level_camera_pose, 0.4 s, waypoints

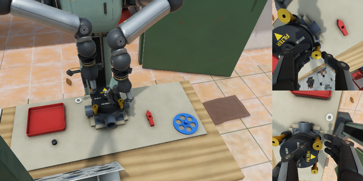R -177 775 736, -1 100 1, -41 -1 91, 37, tips 0 -29 145, 23 26 146, 0 27 146, -23 27 146. L -32 767 650, 1 100 0, 88 -1 -47, 22, tips 0 18 145, 23 -29 146, 0 -22 147, -23 -29 147. Base. Camera 930, 3 73 68, 100 -4 0
R456694434499600501459499591037t500500500i500500500m500500500r500500500 L492692413501600500588499453022t500500500i500500500m500500500r500500500 B500500500

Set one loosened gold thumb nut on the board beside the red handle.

R456694434499600501551500586038r500499500 L492690413501600500589499454007t500502500m500505499 B499500500
